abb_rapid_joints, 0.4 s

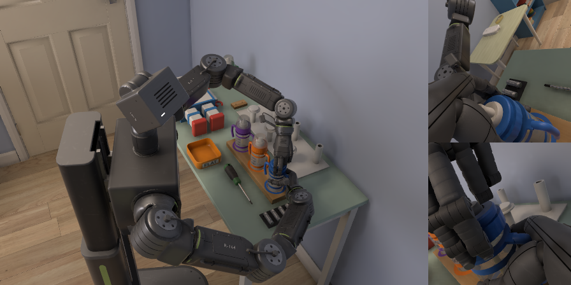R joints 59 6 -81 63 130 -37 -5, 473 197 73, -62 66 -42, 73 69 0, 49, tips 15 10 105, 17 70 105, 3 73 105, -11 72 102, -23 68 91. L joints 97 56 -107 97 128 -64 -74, 473 200 132, 0 1 -100, 20 98 1, 74, tips 13 4 104, 19 -83 105, 5 -83 105, -9 -34 52, -18 -33 49. Torso joints 648. Base. Camera 150 -780 1147, 8 74 -67, 100 -10 0
T_ROB_R: MoveAbsJ [58.8,6.1,-81.3,62.8,130.0,-36.7,-5.4], vmax, fine, tool0;
T_ROB_R: g_MoveTo 48.6;
T_ROB_R: Set_thumb [15.1,10.0,104.7];
T_ROB_R: Set_index [16.7,69.8,105.2];
T_ROB_R: Set_middle [2.8,72.6,105.0];
T_ROB_R: Set_ring [-10.5,72.5,102.0];
T_ROB_R: Set_little [-22.7,67.7,91.4];
T_ROB_L: MoveAbsJ [96.5,56.3,-107.2,97.0,127.5,-63.5,-73.5], vmax, fine, tool0;
T_ROB_L: g_MoveTo 74.0;
T_ROB_L: Set_thumb [13.2,3.8,104.3];
T_ROB_L: Set_index [19.4,-82.6,105.2];
T_ROB_L: Set_middle [5.2,-83.1,105.1];
T_ROB_L: Set_ring [-8.8,-34.2,52.4];
T_ROB_L: Set_little [-18.0,-32.9,48.7];
Set_torso [648.5];
Set_base [0.0,0.0,0.0];

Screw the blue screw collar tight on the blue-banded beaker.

T_ROB_R: MoveAbsJ [59.2,6.4,-81.4,63.4,129.9,-36.5,-4.9], vmax, fine, tool0;
T_ROB_R: g_MoveTo 33.7;
T_ROB_R: Set_thumb [12.3,38.0,98.1];
T_ROB_R: Set_index [16.7,56.9,104.0];
T_ROB_R: Set_middle [3.4,63.8,104.1];
T_ROB_R: Set_ring [-9.8,67.7,101.8];
T_ROB_R: Set_little [-23.0,65.9,91.6];
T_ROB_L: MoveAbsJ [109.9,65.4,-121.7,119.5,86.3,-37.9,6.3], vmax, fine, tool0;
T_ROB_L: g_MoveTo 73.1;
T_ROB_L: Set_thumb [13.3,4.2,104.3];
T_ROB_L: Set_index [19.7,-82.0,105.1];
T_ROB_L: Set_middle [5.1,-82.6,105.2];
T_ROB_L: Set_ring [-8.8,-34.2,54.8];
T_ROB_L: Set_little [-17.8,-32.4,49.5];
Set_torso [644.6];
Set_base [-0.1,0.1,0.0];
